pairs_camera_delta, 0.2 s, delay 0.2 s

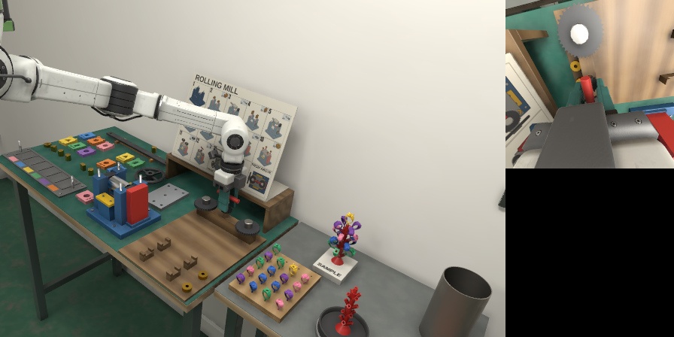R -76 109 1195, -12 88 46, -60 30 -74, 27. Base. Camera 741, 12 -88 -46

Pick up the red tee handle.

position x=+0 y=-1 z=+0 grip=-27 | base forward=+0 left=+0 turn_left=+0.0
